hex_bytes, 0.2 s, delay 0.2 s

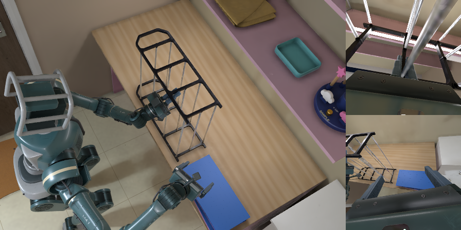R 201 1282 472, 56 57 60, 74 0 -68, 110. L 126 1317 858, 77 -45 44, -50 0 87, 10. Base. Camera 1728, 7 87 49, 100 -8 0

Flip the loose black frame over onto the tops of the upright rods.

80080080080080080000082B8037EB800800800FFF800800800
